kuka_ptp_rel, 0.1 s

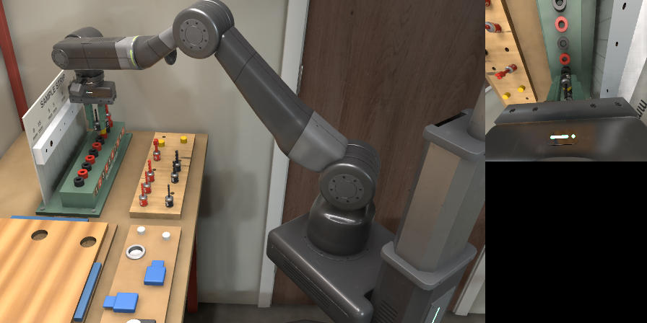R joints -34 59 42 0 80 71, 667 333 974, 0 0 -100, 60 80 0, 19. Torso joints 466. Camera -431 684 1615, 65 -51 -56, -59 -81 5

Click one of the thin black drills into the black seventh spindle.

PTP_REL {A1 -0.05, A2 0.23, A3 0.24, A4 0.00, A5 -0.46, A6 0.05}
GRIP(0.4)
